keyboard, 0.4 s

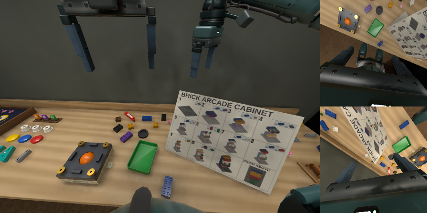R 145 119 385, 1 100 0, -65 1 -76, 110. L -78 59 227, 0 100 0, 99 0 14, 110. Base. Camera 1352, 0 59 80, 100 0 0

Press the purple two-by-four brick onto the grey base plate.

B 18 6 1.0
